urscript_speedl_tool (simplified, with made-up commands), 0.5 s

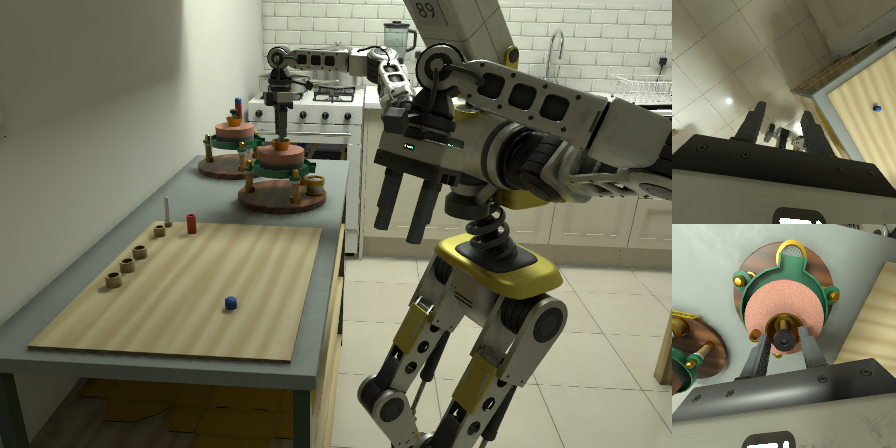R -154 362 1640, 0 100 -1, 33 -1 -94, 40. L 89 281 699, -24 95 -19, -63 0 77, 50. Base. Camera 575, 1 37 93, 100 -2 0

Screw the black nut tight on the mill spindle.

right: speedl(in_tool([0.001, 0.000, -0.001, 0.00, 0.02, -1.96]), a=5)
right: rq_move(163)
left: speedl(in_tool([0.000, 0.000, 0.000, 0.00, 0.00, 0.00]), a=5)
left: rq_move(139)
set_base([0.000, 0.000, 0.000])
